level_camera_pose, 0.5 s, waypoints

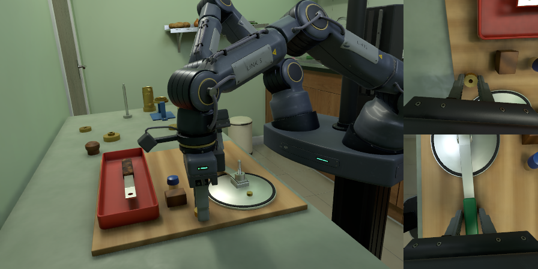R 11 303 745, 11 94 -32, -94 0 -33, 34. L -18 305 503, 0 100 -1, -14 0 99, 27. Base. Camera 332, -2 30 95, 100 6 0
R503576436511594468406500467034 L495576376500600499486500599027 B500500500

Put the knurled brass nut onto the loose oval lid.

R503576436511594468406500467000 L497568377500600500484500599000
